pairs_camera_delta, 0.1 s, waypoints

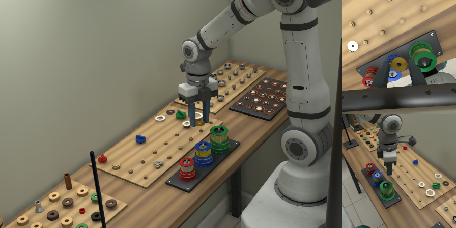R 85 19 1711, 5 91 40, 87 -24 43, 36. Camera 994, -7 -86 -50

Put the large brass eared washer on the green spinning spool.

position x=+56 y=-4 z=+7 rotation rx=+4.3 ry=-19.4 rz=-10.5 grip=-3
